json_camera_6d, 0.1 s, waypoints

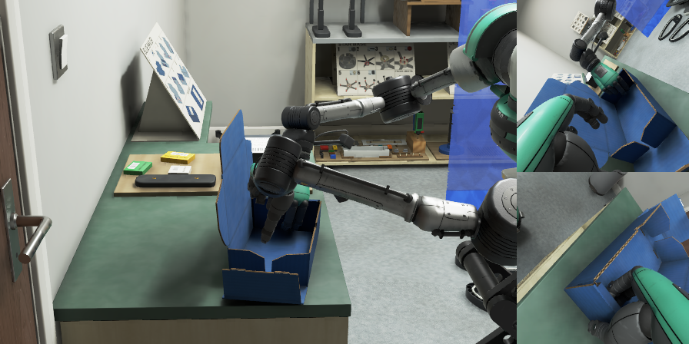R 65 109 1621, -19 83 53, 1 54 -84, 3, tips 17 33 124, 21 52 122, 4 50 121, -10 44 56, -22 42 50. L 21 79 1299, -22 75 62, -21 59 -78, 64, tips 15 -7 124, 24 -86 125, 6 -87 125, -10 -40 66, -22 -39 60. Base. Camera 682, -1 -94 -35
{"right": {"position": [0.065, 0.109, 1.621], "rotation": [0.981, 0.158, 0.114, 0.011, 0.541, -0.841], "gripper": 0.003, "thumb": [0.017, 0.033, 0.124], "index": [0.021, 0.052, 0.122], "middle": [0.004, 0.050, 0.121], "ring": [-0.010, 0.044, 0.056], "little": [-0.022, 0.042, 0.050]}, "left": {"position": [0.021, 0.079, 1.299], "rotation": [0.954, 0.299, -0.030, -0.208, 0.586, -0.783], "gripper": 0.064, "thumb": [0.015, -0.007, 0.124], "index": [0.024, -0.086, 0.125], "middle": [0.006, -0.087, 0.125], "ring": [-0.010, -0.040, 0.066], "little": [-0.022, -0.039, 0.060]}, "base": [0.000, 0.000, 0.000]}

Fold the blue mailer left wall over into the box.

{"right": {"position": [0.065, 0.124, 1.629], "rotation": [0.983, 0.150, 0.108, 0.010, 0.537, -0.844], "gripper": 0.000, "thumb": [0.021, 0.074, 0.103], "index": [0.020, 0.039, 0.116], "middle": [0.005, 0.042, 0.116], "ring": [-0.010, 0.043, 0.056], "little": [-0.022, 0.042, 0.051]}, "left": {"position": [0.006, 0.120, 1.229], "rotation": [0.943, 0.331, -0.020, -0.243, 0.650, -0.720], "gripper": 0.064, "thumb": [0.015, -0.007, 0.124], "index": [0.024, -0.086, 0.125], "middle": [0.006, -0.086, 0.125], "ring": [-0.010, -0.040, 0.067], "little": [-0.021, -0.039, 0.060]}, "base": [0.000, 0.000, 0.000]}
